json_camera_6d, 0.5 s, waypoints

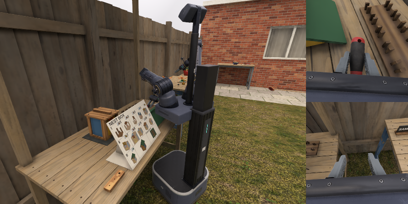R 292 -380 1792, -69 48 54, 44 -32 84, 50. L -40 40 1538, -55 80 -24, -68 -26 68, 32. Base. Camera 641, 0 -94 -35
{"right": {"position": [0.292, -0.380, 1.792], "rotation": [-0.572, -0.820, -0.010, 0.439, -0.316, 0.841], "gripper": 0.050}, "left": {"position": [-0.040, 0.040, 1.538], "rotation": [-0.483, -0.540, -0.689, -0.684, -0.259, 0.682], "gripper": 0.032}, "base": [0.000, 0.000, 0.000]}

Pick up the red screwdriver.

{"right": {"position": [0.293, -0.380, 1.793], "rotation": [-0.573, -0.820, -0.010, 0.439, -0.317, 0.841], "gripper": 0.050}, "left": {"position": [-0.041, 0.066, 1.548], "rotation": [-0.486, -0.535, -0.692, -0.681, -0.265, 0.683], "gripper": 0.022}, "base": [0.000, 0.000, 0.000]}
